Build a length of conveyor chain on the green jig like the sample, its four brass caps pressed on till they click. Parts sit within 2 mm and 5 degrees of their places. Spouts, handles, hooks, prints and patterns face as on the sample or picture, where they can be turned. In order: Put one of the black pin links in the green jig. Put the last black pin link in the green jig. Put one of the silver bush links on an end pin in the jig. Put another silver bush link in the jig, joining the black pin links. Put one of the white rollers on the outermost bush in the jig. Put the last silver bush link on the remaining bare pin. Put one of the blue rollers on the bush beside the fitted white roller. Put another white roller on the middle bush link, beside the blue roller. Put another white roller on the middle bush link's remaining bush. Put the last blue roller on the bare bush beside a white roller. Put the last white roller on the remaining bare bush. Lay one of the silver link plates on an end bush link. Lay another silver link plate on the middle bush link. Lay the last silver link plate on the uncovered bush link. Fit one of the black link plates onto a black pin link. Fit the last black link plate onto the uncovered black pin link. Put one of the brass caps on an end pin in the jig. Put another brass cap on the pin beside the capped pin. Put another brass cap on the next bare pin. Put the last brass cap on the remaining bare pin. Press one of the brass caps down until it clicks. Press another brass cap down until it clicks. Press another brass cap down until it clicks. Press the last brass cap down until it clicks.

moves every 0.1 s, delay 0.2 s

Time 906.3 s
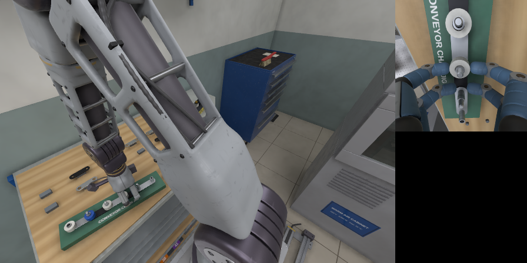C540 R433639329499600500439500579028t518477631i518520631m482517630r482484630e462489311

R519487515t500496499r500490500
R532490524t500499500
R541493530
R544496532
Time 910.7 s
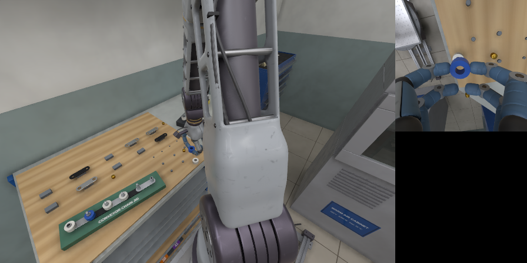C540 R492626372500600500439500579024t518479631i518519631m482514629r482487629e504481328

R456500468m500502501
R456500468t500502499r500498500
R456500468
R456501468m500501500
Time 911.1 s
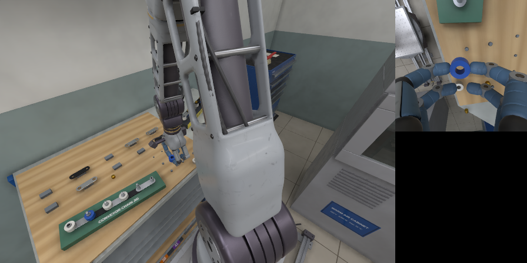C540 R471625356500600501439500579025t518478631i518520631m482517630r482485630e492479318

R456503468
R457506469t500503499i500495498m500499499r500502500
R461508471t500504498m500497498r500503499
R473511480i500494497
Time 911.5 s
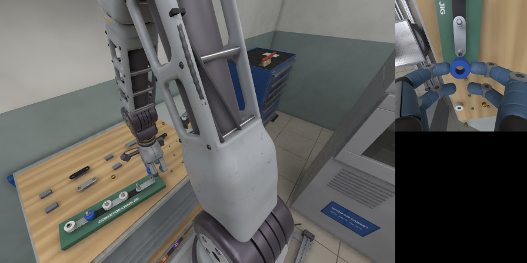C540 R452626343501600501439500579025t518478631i518520631m482517630r482484630e481479312

R485512489r500502499
R494509496m500499500
Rt500503499
Ri500495498m500500501
